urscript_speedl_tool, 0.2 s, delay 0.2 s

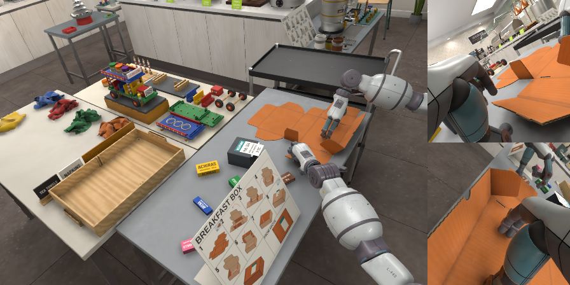R 476 937 1140, -10 99 6, -64 -1 -77, 90, tips 19 2 152, 28 112 154, 6 113 154. L 255 908 919, -15 85 51, 26 53 -81, 39, tips 25 -17 145, 22 -99 147, 9 -54 93. Base. Camera 959, -7 64 77, 99 11 0

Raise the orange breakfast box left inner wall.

speedl(in_tool([0.000, 0.000, 0.000, 0.00, 0.00, 0.00]), a=5) # right
rq_move(67) # right
set_thumb([0.000, 0.000, 0.000]) # right
set_index([0.000, 0.000, 0.000]) # right
set_middle([0.000, 0.000, 0.000]) # right
speedl(in_tool([0.000, 0.000, 0.000, 0.00, 0.00, 0.00]), a=5) # left
rq_move(170) # left
set_thumb([0.000, 0.000, 0.000]) # left
set_index([0.000, 0.000, 0.000]) # left
set_middle([0.000, 0.000, 0.000]) # left
set_base([0.000, 0.000, 0.00])
